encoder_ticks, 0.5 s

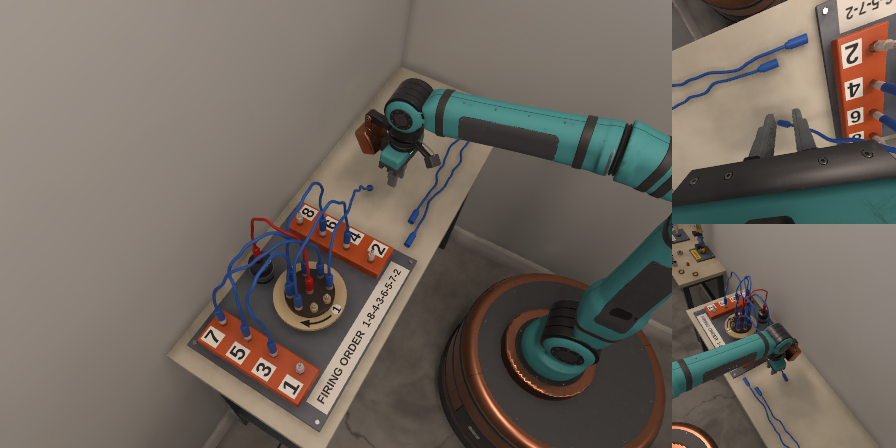R joints 19 -3 105 1 78 7, 587 -184 140, 0 1 -100, 44 90 1, 24. Camera 625 523 1014, 8 -53 -84, -98 -17 2
2270,2010,3248,2055,2935,2123,24

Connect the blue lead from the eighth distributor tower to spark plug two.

2345,2095,3175,2052,2925,2703,24
